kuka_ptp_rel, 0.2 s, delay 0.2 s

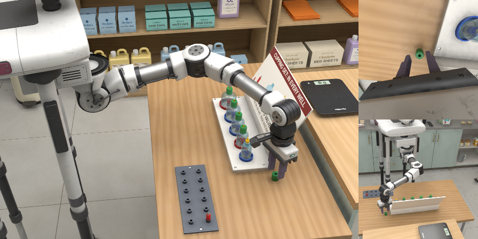R joints 0 102 97 74 76 86 100, 735 -370 42, 0 -1 -100, -13 99 -1, 38. Torso joints 533. Base. Camera 163 -1193 991, 24 76 -61, 95 -31 -2

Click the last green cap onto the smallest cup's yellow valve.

PTP_REL {A1 0.01, A2 -0.35, A3 0.24, A4 0.07, A5 0.27, A6 -0.35, A7 -0.06}
